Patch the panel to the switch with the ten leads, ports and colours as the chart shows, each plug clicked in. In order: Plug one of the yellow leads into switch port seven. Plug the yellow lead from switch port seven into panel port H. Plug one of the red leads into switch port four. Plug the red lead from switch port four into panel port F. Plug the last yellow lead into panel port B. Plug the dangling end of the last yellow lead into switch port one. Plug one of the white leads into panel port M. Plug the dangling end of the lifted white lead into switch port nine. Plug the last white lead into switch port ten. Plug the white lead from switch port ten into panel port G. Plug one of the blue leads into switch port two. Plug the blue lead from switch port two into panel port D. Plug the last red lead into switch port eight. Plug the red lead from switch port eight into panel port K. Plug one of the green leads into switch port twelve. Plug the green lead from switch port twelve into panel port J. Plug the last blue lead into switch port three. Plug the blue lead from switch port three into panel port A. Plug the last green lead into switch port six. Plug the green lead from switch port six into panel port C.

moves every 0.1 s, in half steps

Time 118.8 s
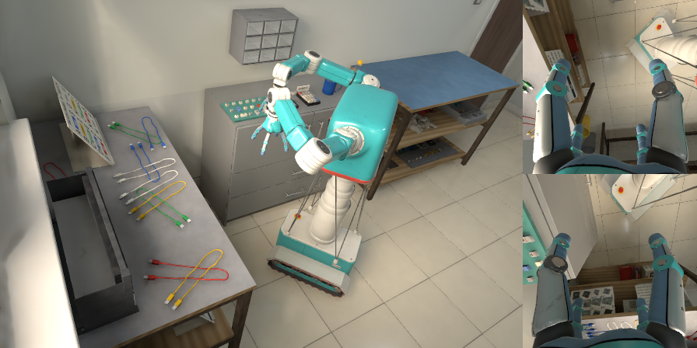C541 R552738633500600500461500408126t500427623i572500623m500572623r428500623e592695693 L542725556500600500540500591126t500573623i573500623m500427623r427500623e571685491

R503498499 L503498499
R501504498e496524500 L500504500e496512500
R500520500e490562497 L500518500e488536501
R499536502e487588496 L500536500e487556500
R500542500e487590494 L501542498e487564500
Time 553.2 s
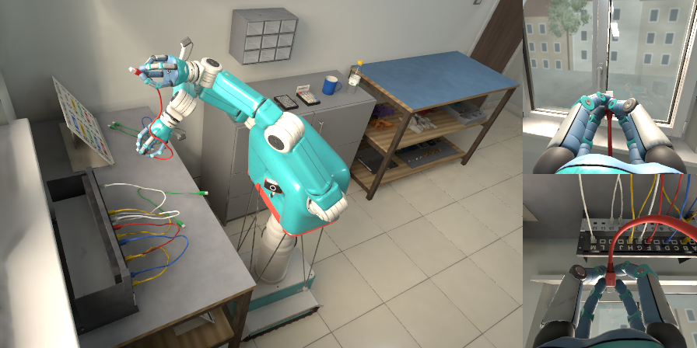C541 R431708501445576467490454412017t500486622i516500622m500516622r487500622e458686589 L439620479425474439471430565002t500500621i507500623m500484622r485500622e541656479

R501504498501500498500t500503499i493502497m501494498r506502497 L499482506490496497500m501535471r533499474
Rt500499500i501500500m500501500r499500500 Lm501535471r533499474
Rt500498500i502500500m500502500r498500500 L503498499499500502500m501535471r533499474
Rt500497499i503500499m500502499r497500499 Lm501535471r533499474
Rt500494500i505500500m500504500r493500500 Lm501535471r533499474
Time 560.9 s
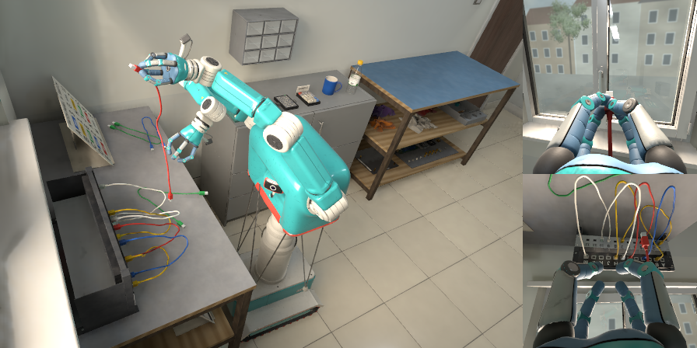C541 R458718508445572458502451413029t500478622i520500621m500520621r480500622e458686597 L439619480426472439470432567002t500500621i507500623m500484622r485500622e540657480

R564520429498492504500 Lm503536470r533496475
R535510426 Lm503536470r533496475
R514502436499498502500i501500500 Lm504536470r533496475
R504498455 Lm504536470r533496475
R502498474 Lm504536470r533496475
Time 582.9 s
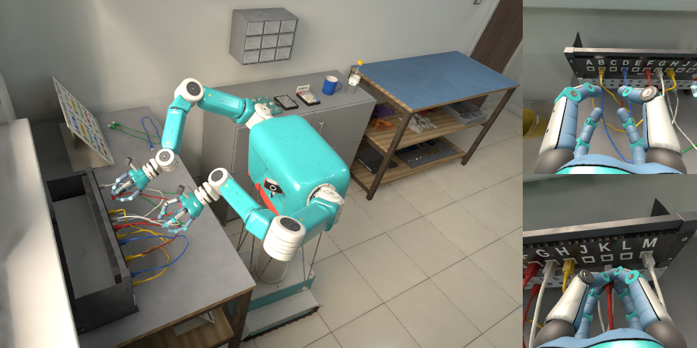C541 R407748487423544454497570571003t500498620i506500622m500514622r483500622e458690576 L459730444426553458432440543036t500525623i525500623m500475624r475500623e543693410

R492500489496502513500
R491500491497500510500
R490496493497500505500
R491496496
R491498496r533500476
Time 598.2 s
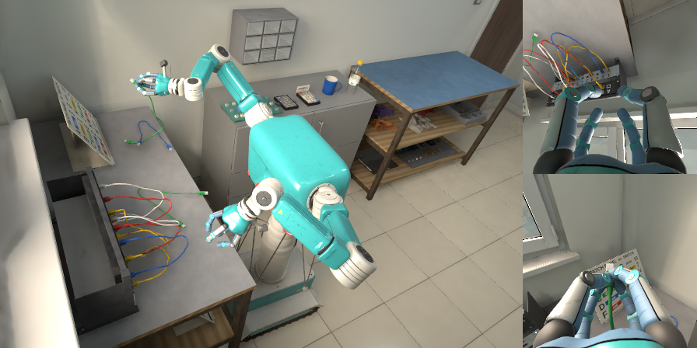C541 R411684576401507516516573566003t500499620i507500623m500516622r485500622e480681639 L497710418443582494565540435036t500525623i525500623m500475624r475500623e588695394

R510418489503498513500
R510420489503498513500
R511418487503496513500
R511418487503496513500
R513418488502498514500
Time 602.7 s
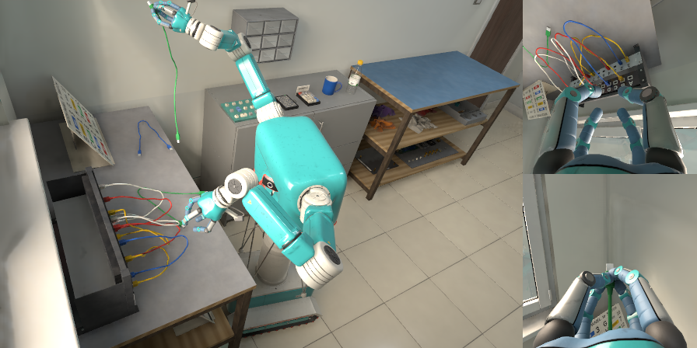C541 R427619590407472523498568573003t500499620i507500623m500516622r485500622e501665639 L480710431443582503553540425036t500525623i525500623m500475624r475500623e565695392

hold
hold
hold
hold
hold
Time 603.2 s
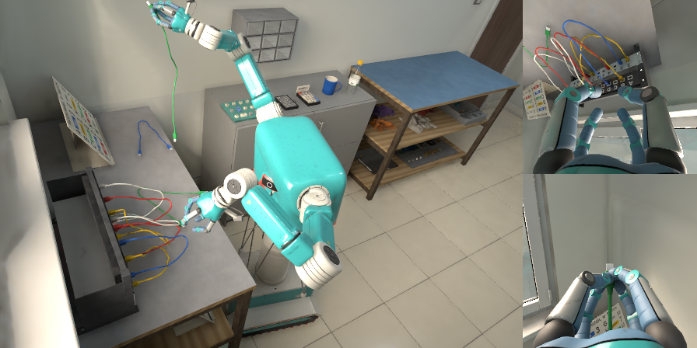C541 R426619590407472523498568574003t500499620i507500623m500516622r485500622e501665638 L479710431443582503553540425036t500525623i525500623m500475624r475500623e565695391

hold
hold
hold
hold
hold
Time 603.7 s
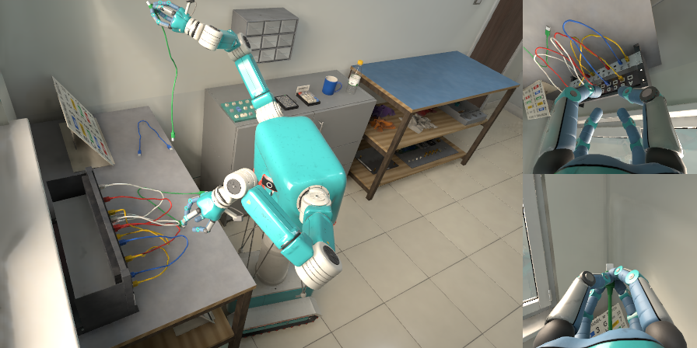C541 R426619590407472523498568574003t500499620i507500623m500516622r485500622e501665638 L479710431443582503553540425036t500525623i525500623m500475624r475500623e565695391

hold
hold
hold
hold
hold
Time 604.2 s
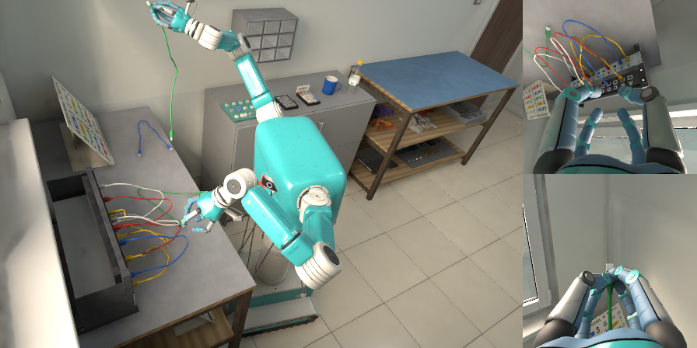C541 R426619590407472523498568574003t500499620i507500623m500516622r485500622e501665638 L479710431443582503553540425036t500525623i525500623m500475624r475500623e565695391

hold
hold
hold
hold
R504496484500498500500 L498500517
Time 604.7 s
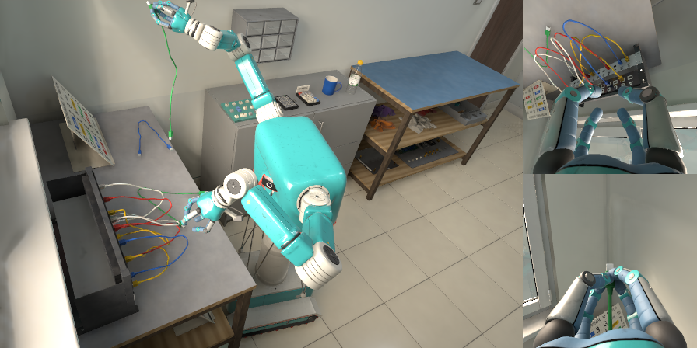C541 R426619589407472523498568573003t500499620i507500623m500516622r485500622e501665638 L479710431443582503553540426036t500525623i525500623m500475624r475500623e565695391

R504496464500496500500 L495506538500498504500
R504498433500494500500 L488514568501496507500
R508498403500492500500 L483518597500494509500
R509498384500490500500 L477522614500494509500
R509496379500488500500 L476524620501494512500
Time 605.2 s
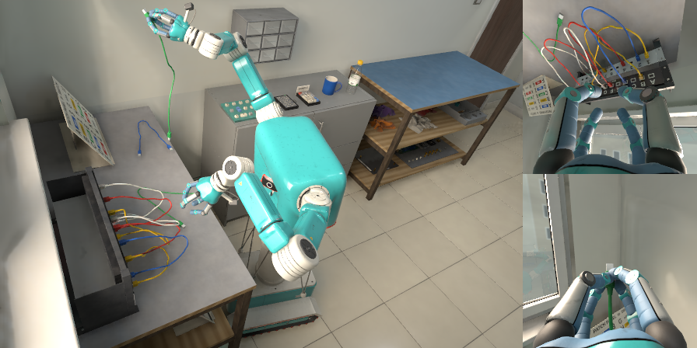C541 R427619566405472516492568573003t500499620i507500623m500516622r485500622e496660625 L474715454437578501553544428036t500525623i525500623m500475624r475500623e550695396

R509496375500488500500e488474411 L476524624501494512500e397488558
R511496374500488500500e493476407 L478522625501494512500e397484572
R513496375499486502500e494484405 L475520617502494510500
R511498376500486500500e495492402 L469518607500494509500
R509496375500488500500e500498397 L461510588
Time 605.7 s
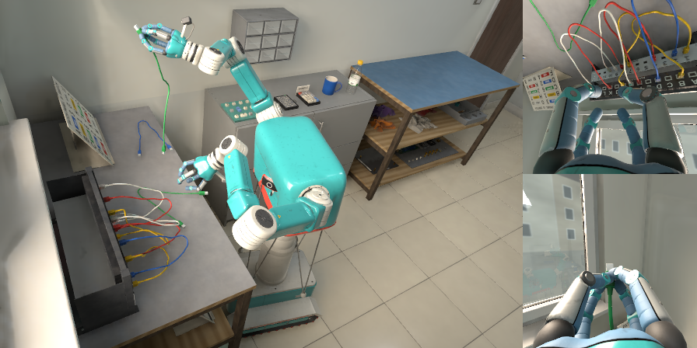C541 R429619531404472505484568572003t500499620i507500623m500516622r485500622e494655600 L466721486430571497553549431036t500525623i525500623m500475624r475500623e523692415

R511494378500488500500 L459502569501498503500
R513496388500488500500 L466498546
R508498408500490500500 L477496529
R505496436 L488496514
R505496462502496501500
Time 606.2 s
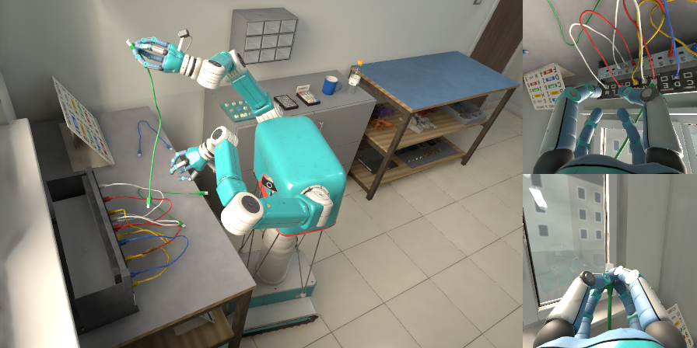C541 R431619506404473498479568570003t500499620i507500623m500516622r485500622e496657576 L459721495430571497553550431036t500525623i525500623m500475624r475500623e515692427

R505496485
R504496497499498502500
hold
R502498501
hold
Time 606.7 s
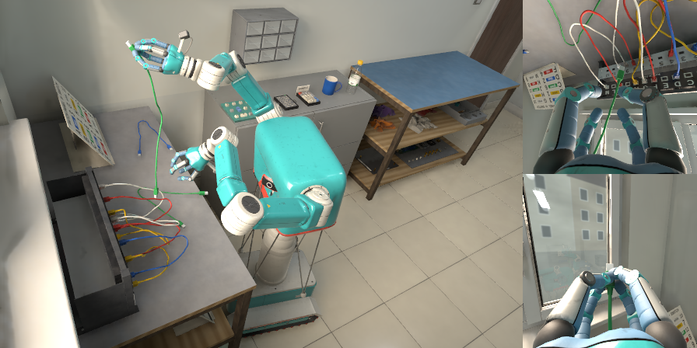C541 R431619505404472496478568570003t500499620i507500623m500516622r485500622e496657574 L459721495430571497553550431036t500525623i525500623m500475624r475500623e515692427

hold
hold
hold
hold
hold
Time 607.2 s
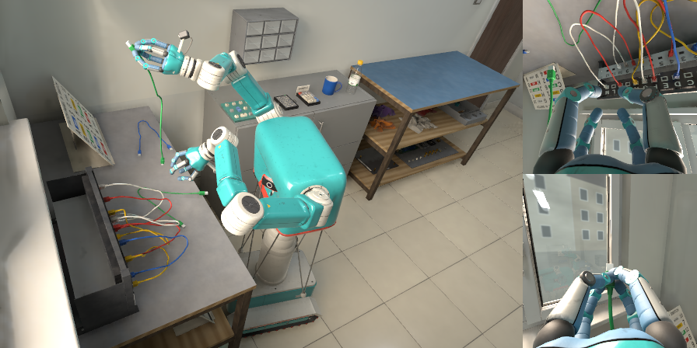C541 R431619505404472496478568570003t500499620i507500623m500516622r485500622e496657574 L459721495430571497553550431036t500525623i525500623m500475624r475500623e515692427

hold
hold
hold
hold
hold
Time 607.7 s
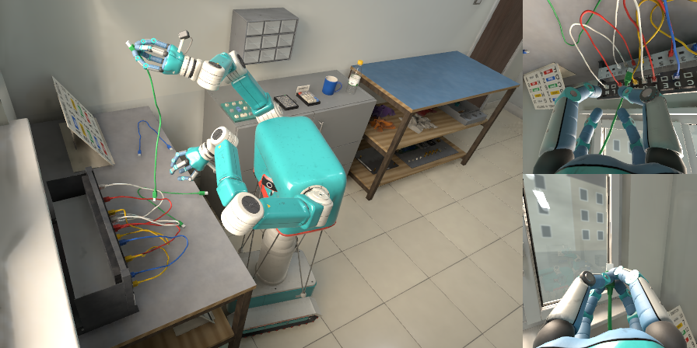C541 R431619505404472496478568570003t500499620i507500623m500516622r485500622e496657574 L459721495430571497553550431036t500525623i525500623m500475624r475500623e515692427

hold
hold
hold
hold
hold
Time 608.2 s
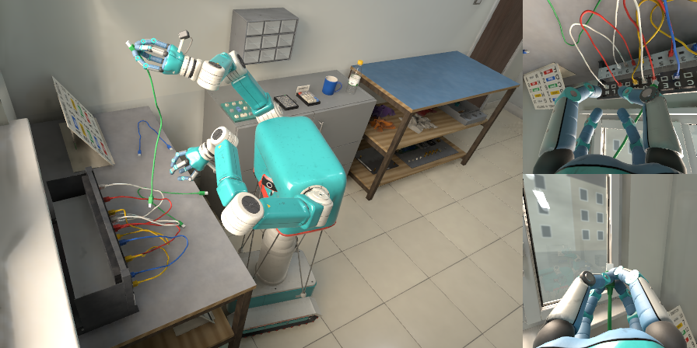C541 R431619505404472496478568570003t500499620i507500623m500516622r485500622e496657574 L459721495430571497553550431036t500525623i525500623m500475624r475500623e515692427

hold
hold
hold
hold
hold
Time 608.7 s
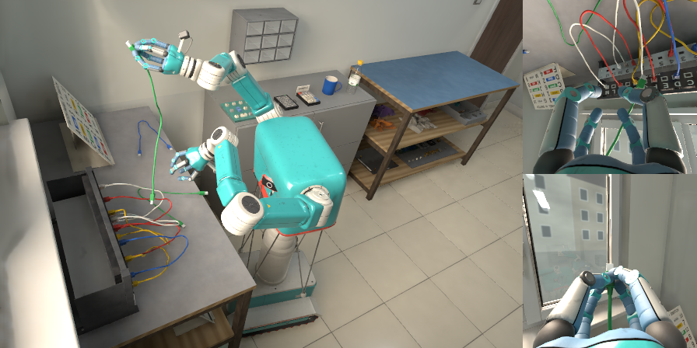C541 R431619505404472496478568570003t500499620i507500623m500516622r485500622e496657574 L459721495430571497553550431036t500525623i525500623m500475624r475500623e515692427

hold
hold
hold
hold
hold
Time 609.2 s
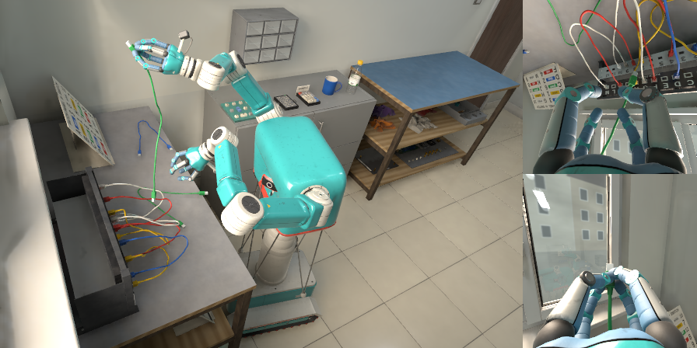C541 R431619505404472496478568570003t500499620i507500623m500516622r485500622e496657574 L459721495430571497553550431036t500525623i525500623m500475624r475500623e515692427

hold
hold
hold
hold
hold
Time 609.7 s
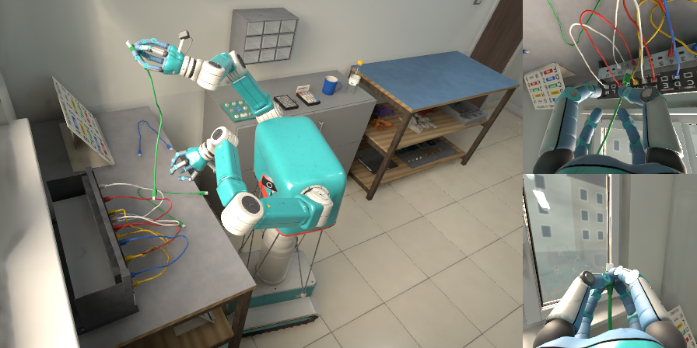C541 R431619505404472496478568570003t500499620i507500623m500516622r485500622e496657574 L459721495430571497553550431036t500525623i525500623m500475624r475500623e515692427

hold
hold
hold
hold
hold
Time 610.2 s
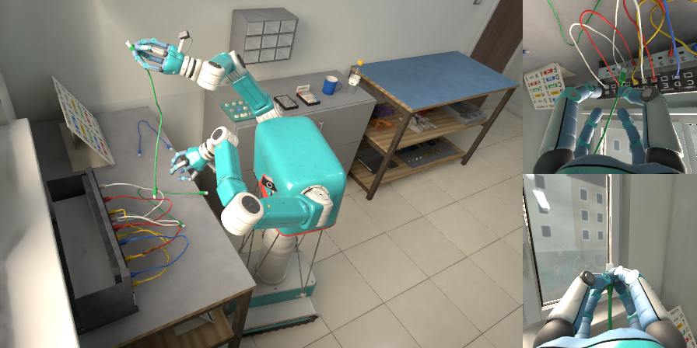C541 R431619505404472496478568570003t500499620i507500623m500516622r485500622e496657574 L459721495430571497553550431036t500525623i525500623m500475624r475500623e515692427

hold
hold
hold
hold
hold
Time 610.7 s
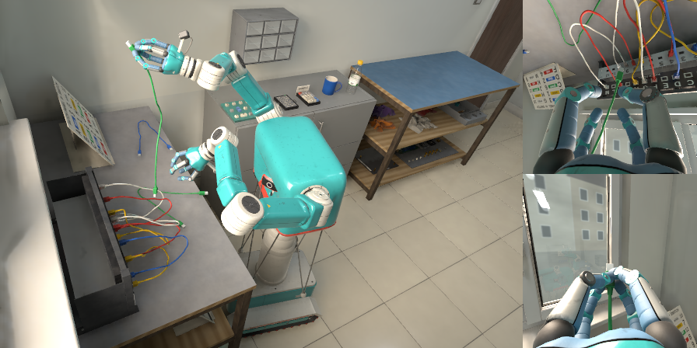C541 R431619505404472496478568570003t500499620i507500623m500516622r485500622e496657574 L459721495430571497553550431036t500525623i525500623m500475624r475500623e515692427

hold
hold
hold
hold
hold
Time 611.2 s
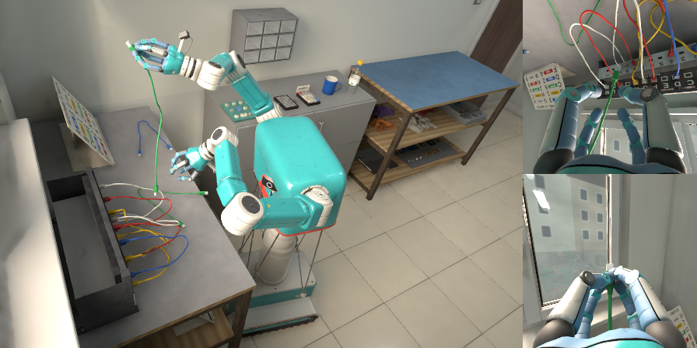C541 R431619505404472496478568570003t500499620i507500623m500516622r485500622e496657574 L459721495430571497553550431036t500525623i525500623m500475624r475500623e515692427

hold
hold
hold
hold
hold
